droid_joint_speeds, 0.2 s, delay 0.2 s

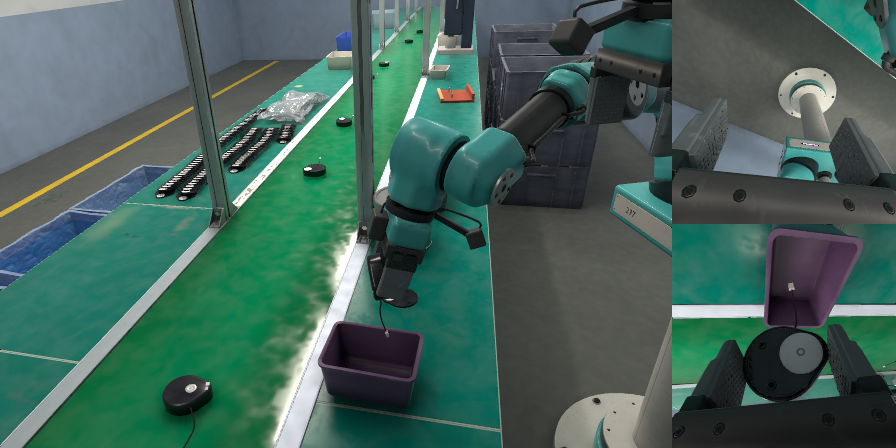R joints -33 80 33 -28 65 48, 812 184 181, 29 1 -96, 10 99 5, 73. L joints -8 19 89 -20 76 13, 588 331 429, 0 0 -100, 0 -100 0, 94. Camera 942 773 591, -9 -88 -47, -99 13 -5

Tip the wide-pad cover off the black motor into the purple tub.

[0.00, -0.02, 0.39, -0.79, -0.69, 0.57, 0.45, 0.00, 0.00, 0.00, 0.00, 0.00, 0.00, 0.00]
